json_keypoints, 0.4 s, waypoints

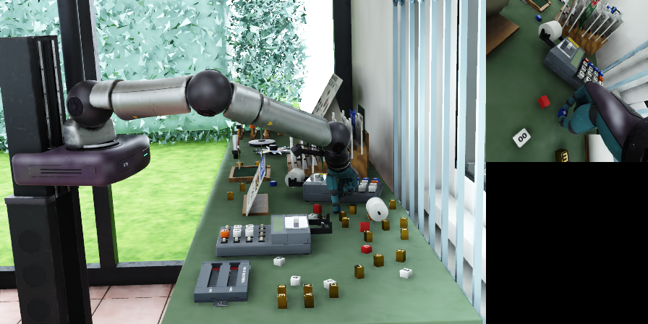R 633 231 19, 0 0 -100, 2 100 0, 5, tips 15 31 124, 16 59 126, 7 43 70, -10 40 62, -21 39 56. Base. Camera 828 -1436 501, -25 95 -21, 97 25 -5
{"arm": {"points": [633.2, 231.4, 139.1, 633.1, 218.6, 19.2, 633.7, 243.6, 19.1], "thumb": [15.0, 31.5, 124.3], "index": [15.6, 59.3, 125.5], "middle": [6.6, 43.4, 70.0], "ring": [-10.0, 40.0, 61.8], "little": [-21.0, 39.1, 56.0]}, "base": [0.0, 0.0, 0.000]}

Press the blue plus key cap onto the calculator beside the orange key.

{"arm": {"points": [610.3, 194.9, 177.0, 608.5, 184.6, 57.1, 612.0, 204.3, 57.0], "thumb": [16.1, 43.7, 120.6], "index": [17.7, 47.1, 121.5], "middle": [6.6, 43.5, 66.1], "ring": [-9.9, 40.9, 57.8], "little": [-20.8, 39.7, 52.8]}, "base": [0.0, 0.1, 0.000]}
